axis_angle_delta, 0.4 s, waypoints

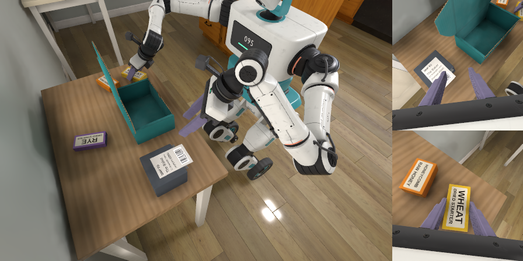R 511 -339 18, 29 -50 -82, -86 -51 0, 56. L 507 161 171, 42 -35 -84, -65 -76 0, 56. Base. Camera 688 490 644, -33 -50 -80, -85 53 2

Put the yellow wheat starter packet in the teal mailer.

right position: 0.9 0.2 3.6; rotation: 0.38 -0.14 0.91 3.8; gripper: 4.6
left position: 0.0 0.0 0.0
base: 0.0 0.0 0.0
